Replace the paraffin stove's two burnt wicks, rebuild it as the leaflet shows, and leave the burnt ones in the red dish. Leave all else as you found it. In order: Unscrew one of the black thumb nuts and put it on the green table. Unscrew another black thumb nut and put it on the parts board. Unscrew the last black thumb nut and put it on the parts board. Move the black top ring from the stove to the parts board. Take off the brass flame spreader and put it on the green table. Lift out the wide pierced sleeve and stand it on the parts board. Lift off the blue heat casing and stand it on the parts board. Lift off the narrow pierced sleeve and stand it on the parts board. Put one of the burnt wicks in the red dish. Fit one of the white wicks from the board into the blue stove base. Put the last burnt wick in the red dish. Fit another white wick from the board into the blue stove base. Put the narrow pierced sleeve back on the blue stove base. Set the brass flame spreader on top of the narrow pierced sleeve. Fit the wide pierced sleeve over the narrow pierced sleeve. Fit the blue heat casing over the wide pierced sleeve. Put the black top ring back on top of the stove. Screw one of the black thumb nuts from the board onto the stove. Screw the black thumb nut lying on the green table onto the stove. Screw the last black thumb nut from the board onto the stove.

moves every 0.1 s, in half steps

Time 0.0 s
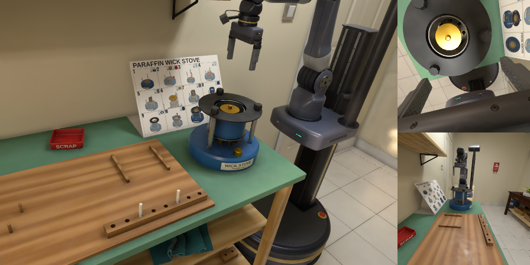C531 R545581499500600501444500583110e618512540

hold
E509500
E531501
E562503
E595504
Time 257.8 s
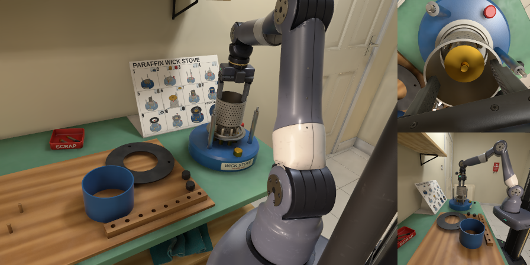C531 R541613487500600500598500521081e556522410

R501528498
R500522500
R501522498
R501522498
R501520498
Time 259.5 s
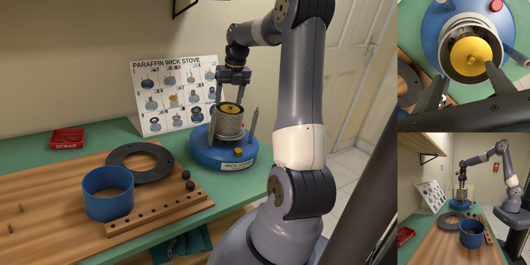C531 R536611482500600500597500523062e555521407

R438478430500486500460
R431486423500478500460
R431490423500472500500
R429494422499470502500
R429496422499472502500
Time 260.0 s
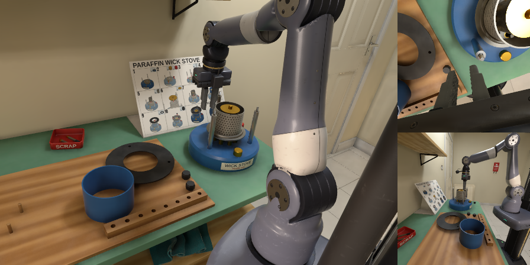C531 R517609461500600500589500545017e552515393

R429498422498476499500
R429498422498478499500
R429500422499480502500
R429500422499480502500
R431500423499480502500
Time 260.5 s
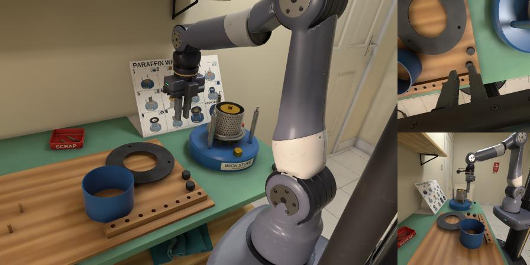C531 R497608439501600500578499563017e550514384

R431498423499478502500
R431498423499480502500
R430500425499480502500
R430502425497478501500
R429504422497478501500
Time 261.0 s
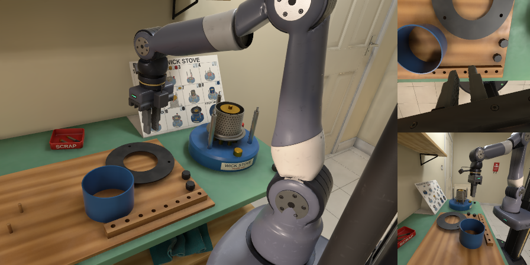C531 R478609418500600500563500577017e544514379

R431506423499476502500
R431512423500474500500
R430518425500472500500
R433526427499472502500
R437538432499476502500
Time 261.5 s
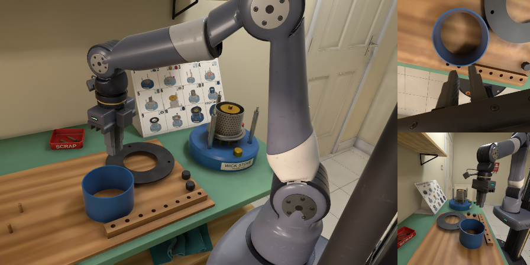C531 R459614397500600500542499591017e533517376

R441552437499480502500
R454568450499486502500
R468576465499490502500
R483566482499492502500
R495544497499494502500
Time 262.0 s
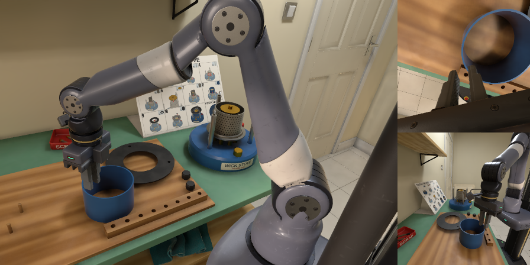C531 R449632387500600500531500595017e518524374

R502522501
hold
hold
R502498501
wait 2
R503498502
R505500503
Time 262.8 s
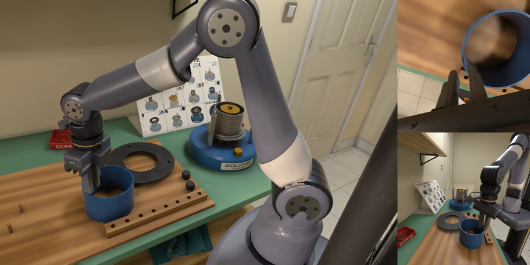C531 R449634387500600500531500595017e517525375

hold
hold
R502498501
hold
R502506501
R500522500
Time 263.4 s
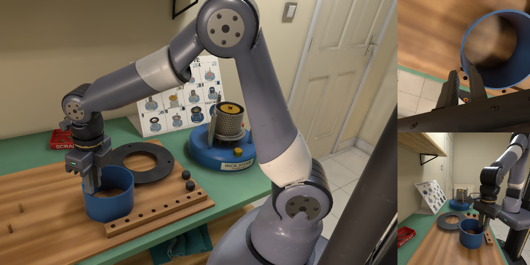C531 R449635387500600500531500595017e516525375

R500532500
R500536500
R502534501
R502532501
R502524501
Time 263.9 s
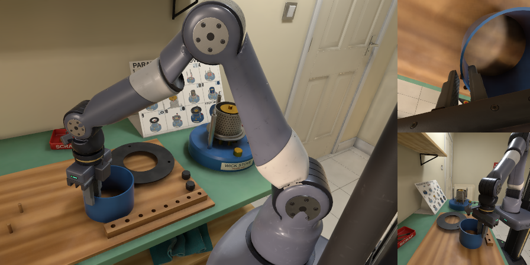C531 R449645387500600500531500595017e511529376

hold
hold
R503498499500500500483
hold
hold
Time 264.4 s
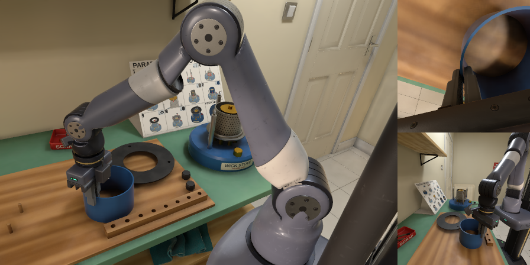C531 R449645387500600500531500595003e510529376

hold
hold
hold
R502478501
R502454501
R503430502500504500500
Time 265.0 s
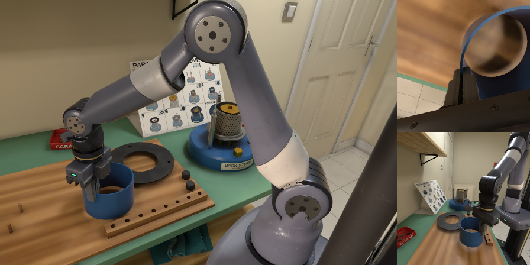C531 R449641387500600500531500595002e513527376

R505412503500508500500
R509400508500512500500
R516398515500514500500
R523398527502516501500
R529402536503516499500
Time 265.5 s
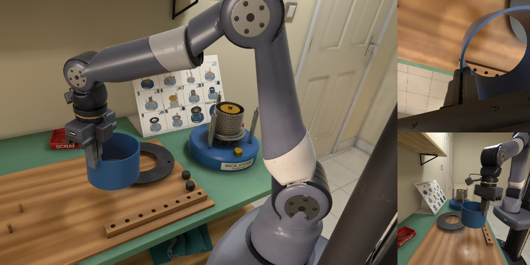C531 R452615391499600500542501591002e527519375

R537414546501518498500
R546424557500522500500
R554436567500526500500
R558450572501526498500
R562464577501526498500
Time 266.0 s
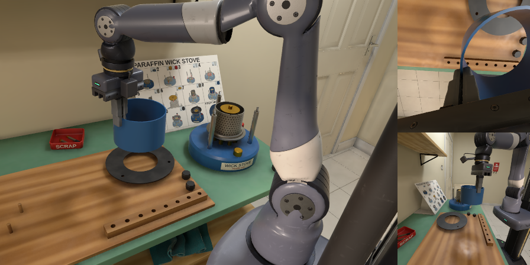C531 R464595407500600500561501580002e540514376

R565474579500526500500
R568482583500526500500
R566488585503524499500
R565494583503520499500
R566498582501520498500
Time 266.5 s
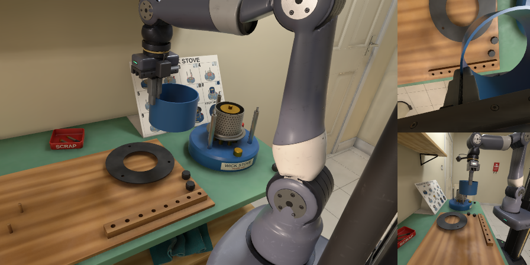C531 R482591429499600499577501563002e548513379

R566500585501522498500
R565500583501522498500
R566500585501522498500
R568500583501522498500
R568498583501524498500
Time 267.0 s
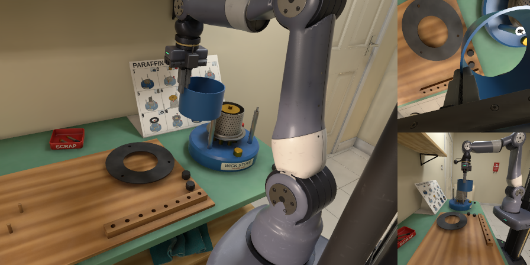C531 R500591452499600499589501545002e550514387

R566500582501526498500
R565500583503528499500
R564500581503530499500
R563502580501522498500
R558504572501512498500
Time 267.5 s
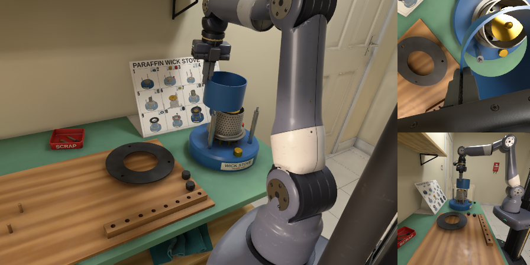C531 R518592475499600500597501522002e551518399

R545504556501506498500
R531504537
R515504517
hold
hold
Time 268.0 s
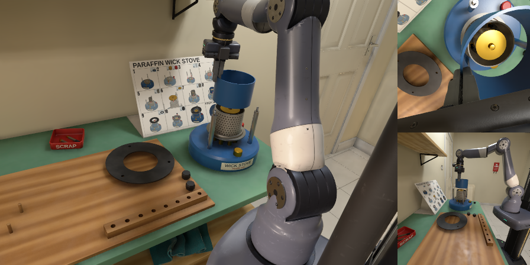C531 R525593484500600500598500520002e552520405

hold
hold
hold
R499498497
hold
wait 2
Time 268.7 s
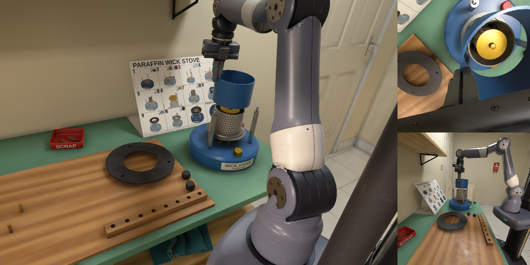C531 R524593484500600500598500520002e552520405

R499518497
R495540497
R494562498
R497572498
R501570498
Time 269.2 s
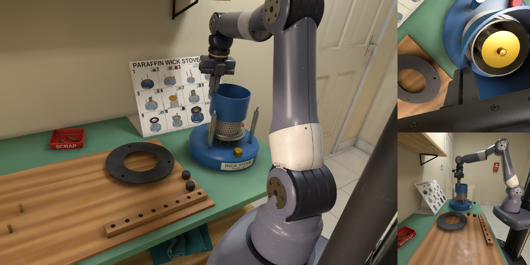C531 R523608483500600500598500520002e550522407

R501562498
R500548500
R500534500
R503522499
R506516499
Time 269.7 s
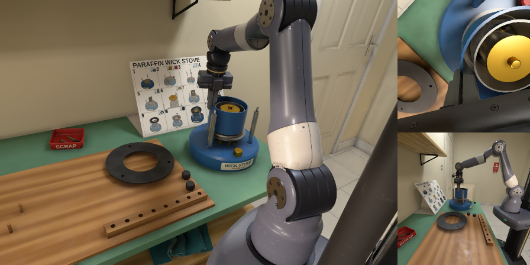C531 R524619484500600500598500520002e549524411

R506512499
R506512499
R503514499
R501514498
hold
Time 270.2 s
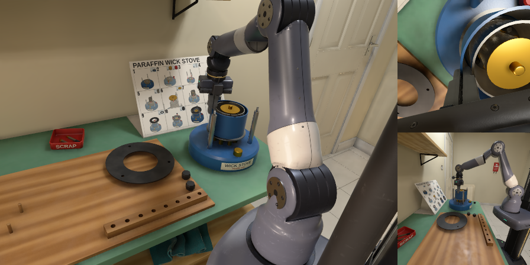C531 R524623484500600500598500520002e549525413

R500500500
R500498500
hold
R499498497500500500510
R499498497500500500506
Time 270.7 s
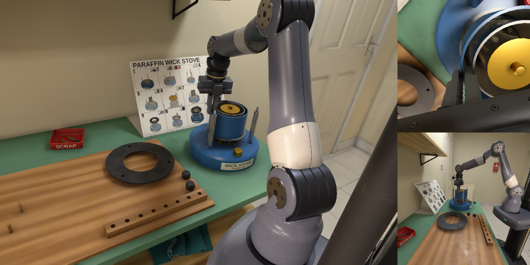C531 R524623484500600500598500520011e549525413

R498496499
R500480500
R498460496
R487448487500498500500
R470444473500494500540
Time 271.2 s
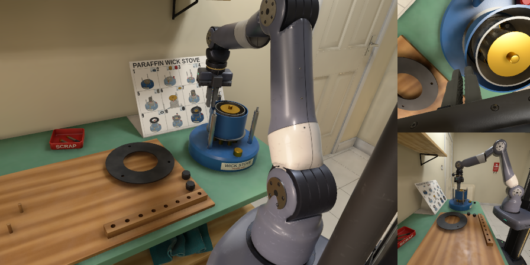C531 R522614482500600500598500521007e549523410

R451456458500486500540
R434474447500480500540
R426486442500474500540
R422490437499468502540
R420494433499468502537
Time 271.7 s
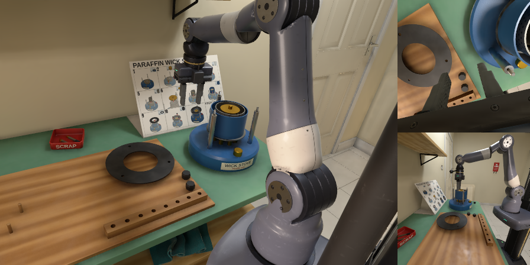C531 R502609467500600500590500543049e545520400

R419496434500470500500
R420500435500472500500
R420502435499474502500
R419508434499474502500
R422518437499472502500
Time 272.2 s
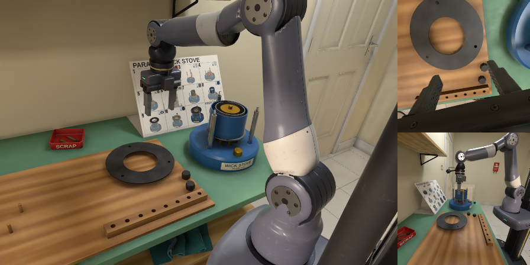C531 R480610449500600500576500565072e537519394

R425532439499470502500
R430544442500468500500
R438560449500470500500
R447574458499476502500
R459586468499480502500
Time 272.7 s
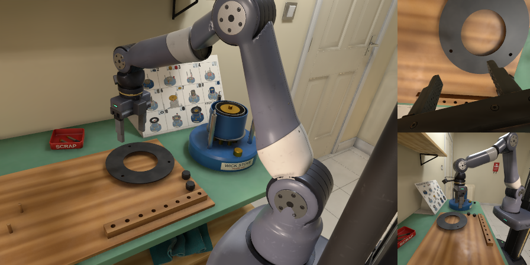C531 R462626435500600500556500583072e525525394

R470594476499482502500
R482594483499484502500
R491590492502486501500
R498570496502490501500
R501546498499494502500
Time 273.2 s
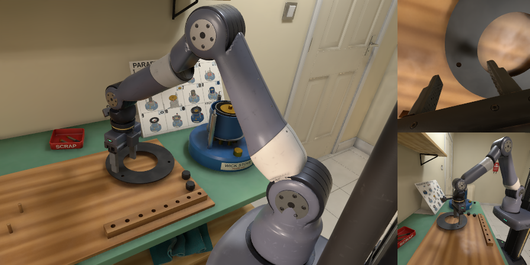C531 R458649431500600500544500590072e513534398

R502522501499496502500
hold
hold
hold
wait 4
R502510501
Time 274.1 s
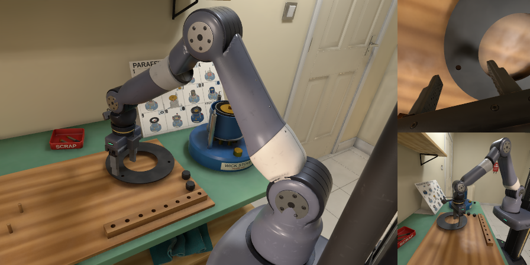C531 R458651432500600500543500590072e512535399

R503522499
R503526499
R503526499
R502526501
R502520501
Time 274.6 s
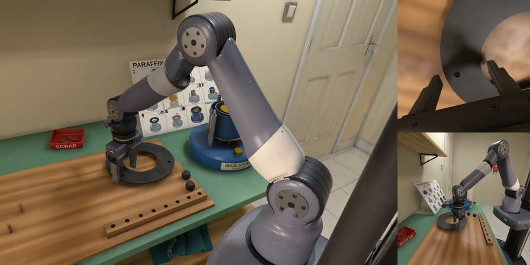C531 R458658432500600500543500590072e509539401

R501510498
hold
hold
R503498499500498500477
hold
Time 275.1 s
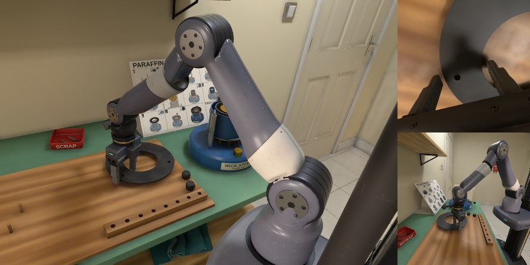C531 R458660432500600500543500590072e508539401

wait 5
R502498501502500501490
hold
hold
hold
hold
R502480501
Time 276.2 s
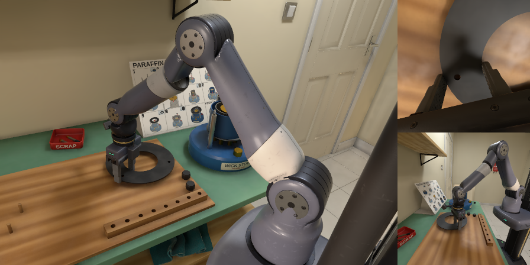C531 R458660432500600500542500591057e508539401

R503458499
R504430501501502498500
R506410502501504498500
R509400504503504499500
R514398507503504499500
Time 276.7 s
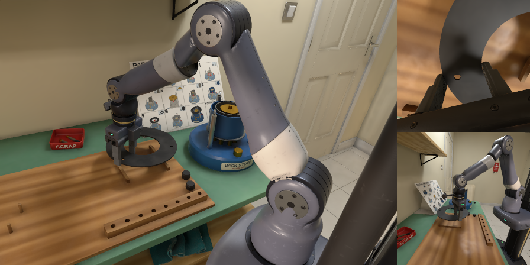C531 R459641432500600500545500589057e517530396

R524400511500504500500
R532402516500504500500
R543410521501506498500
R552418527501506498500
R563430535501506498500
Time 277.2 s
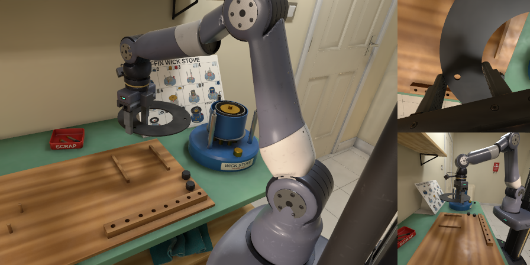C531 R469616437500600499549501587057e531521392

R575442540501506498500
R582458542501508498500
R587472546503508499500
R591484548503506499500
R591492548501506498500
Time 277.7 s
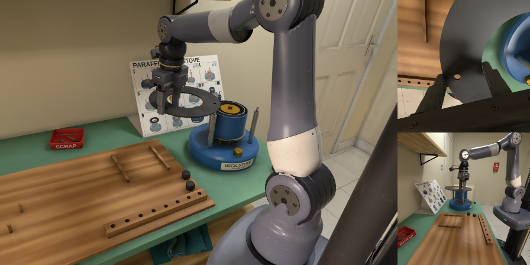C531 R491606449499600500555501584057e544516390

R590498550501506498500
R590500550502508497500
R589502547502508497500
R589504547503508499500
R585508546503506499500
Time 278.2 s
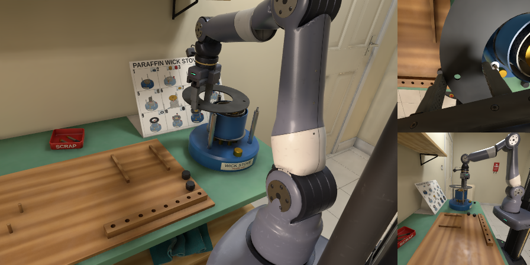C531 R515606463499600499561501579057e551516393

R576512541502504497500
R557518530
R534520518
R514512507
hold
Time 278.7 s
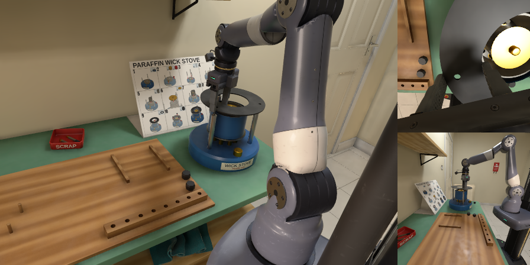C531 R528611470500600499562501578057e554517397

hold
hold
R501498498503502499500
R500500500
R499504502
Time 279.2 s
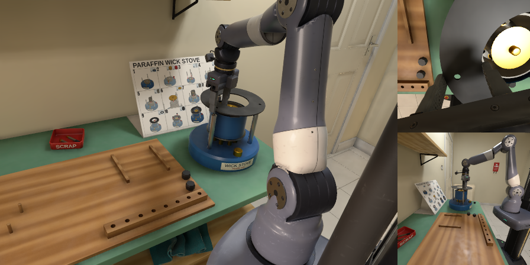C531 R528612470500600500563500578057e554517397

R499506502
R499508502
R498508503
R498508503
R499510502
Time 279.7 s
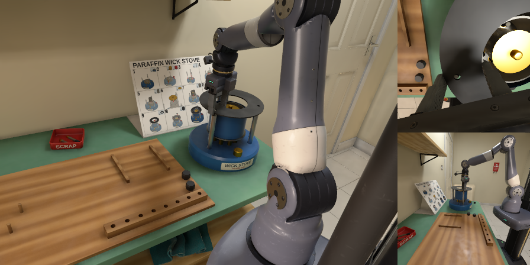C531 R527614471501600502563498578057e553517398

R500512500
R501514498
R501512498
R500508500501500498500
R500508500
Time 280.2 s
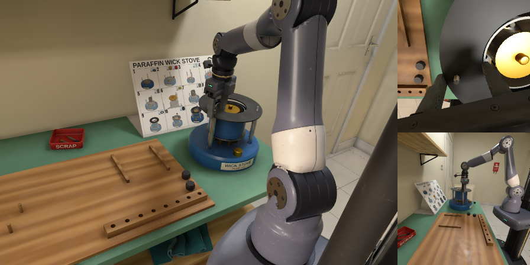C531 R527618471500600500563499578057e553518400

R501504498
hold
hold
R500498500501500498500
hold
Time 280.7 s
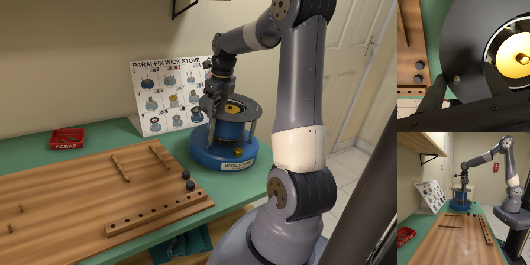C531 R527618470501600500563500578057e552518401

hold
hold
R503498499503500499513
R501500498502500501500
R501500498500500500500
hold
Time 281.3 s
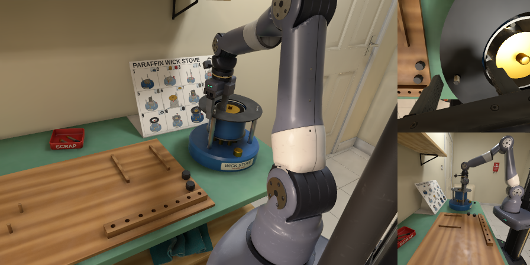C531 R527618470500600500563500578070e553518400

hold
R500488500
R501470498499500502470
R497454491501498503500
R487442477500492500500
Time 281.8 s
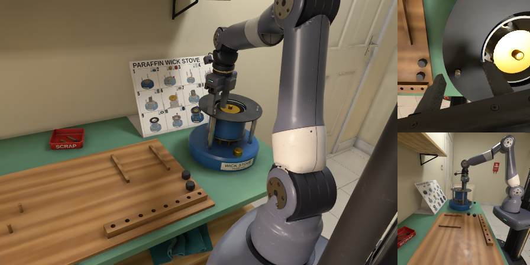C531 R527612470500600500562500578056e553517398

R475448457500482500500
R469472446500472500500
R461490436500466500500
R453498426500464500500
R452518423500464500500
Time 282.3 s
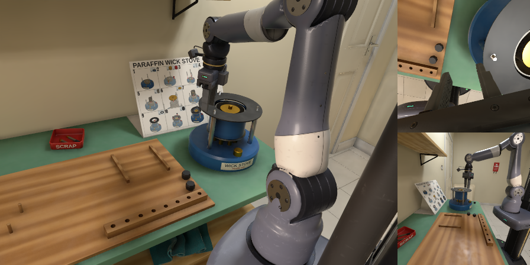C531 R517605454500600501539499592040e555513385

R456544428500464500500
R466568446499466502500
R475588462499466502500
R483600472498468499500
R489602481500472500500
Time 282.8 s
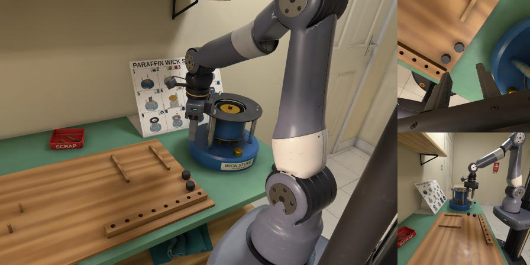C531 R508625440501600500507500600040e549514387

R495600489499476502500
R497598493499478502500
R498580499502482501500
R501558498502488501500
R501532498500494500500
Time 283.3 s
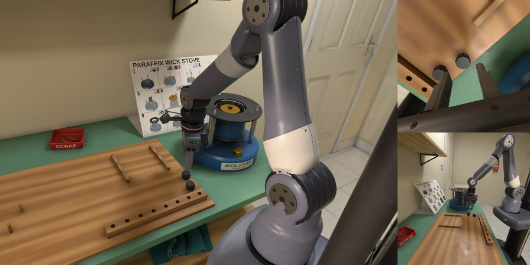C531 R507648438500600500488500599040e538521399

R500512500500498500500
hold
hold
R503500499
R501512498500498500500
R498526499500496500500
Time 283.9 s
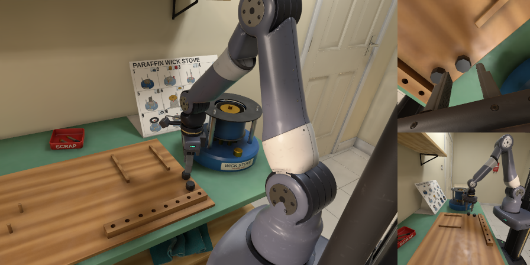C531 R507651438500600500487500599040e537522401

R498538499500496500500
R500540500
R500536500500498500500
R501528498
R503516499
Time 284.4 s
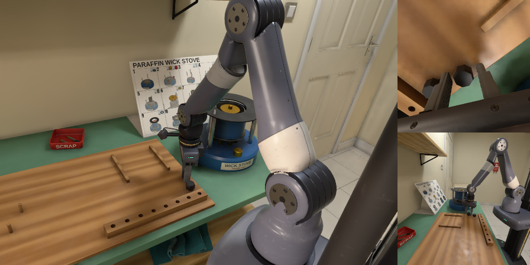C531 R507661438500600500484500599040e532527407

hold
hold
R500498500500500500481
hold
hold
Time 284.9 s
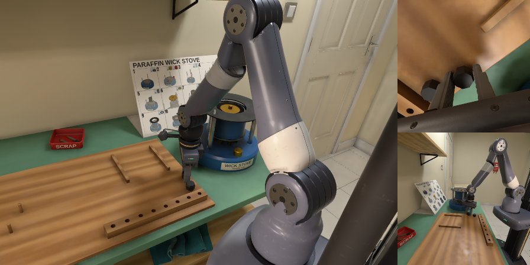C531 R507662438500600500484500599029e531528408

hold
hold
hold
R501500498500500500492
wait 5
R503478499
R503454499
R502426501
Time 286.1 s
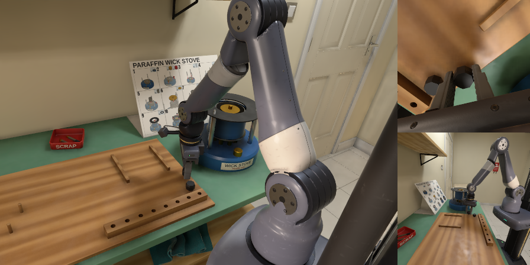C531 R507657438500600500484500599028e534525405

R501406503
R504394508
R507394514
R509396523
R511400534500500500500
